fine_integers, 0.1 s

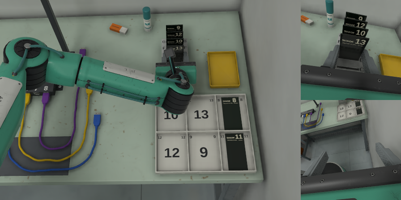R 587 -46 315, -8 83 -55, 99 3 -10, 110. L 469 803 71, 0 91 -42, 100 0 0, 50. Camera 450 145 960, -5 50 -87, 100 1 -6
58654,-4583,31503,-16113,-15797,-7637,11000,46853,80325,7076,-15184,-15189,-9763,4983

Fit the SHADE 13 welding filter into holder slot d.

58679,-4522,31483,-16108,-15797,-7647,11000,46909,80326,6922,-15193,-15269,-9801,5983
